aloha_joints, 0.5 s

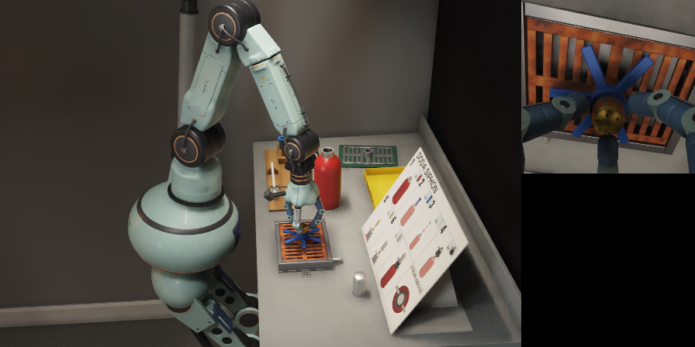R joints 31 8 139 9 26 -110, 252 -160 81, 0 0 -100, 32 95 0, 37, tips 0 -26 146, 23 13 146, -23 13 146. Torso joints 278. Base. Camera 169 -1586 1124, -1 85 -52, 100 -1 -5
[0.539, 0.145, 2.424, 0.156, 0.461, -1.919, 0.26, 0.000, -0.026, 0.146, 0.023, 0.013, 0.146, -0.023, 0.013, 0.146, 0.278, 0.000, 0.000, 0.000]

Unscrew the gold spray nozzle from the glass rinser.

[0.538, 0.145, 2.424, 0.152, 0.461, -0.824, 0.26, 0.000, -0.026, 0.146, 0.023, 0.013, 0.146, -0.023, 0.013, 0.146, 0.278, 0.000, 0.000, 0.000]
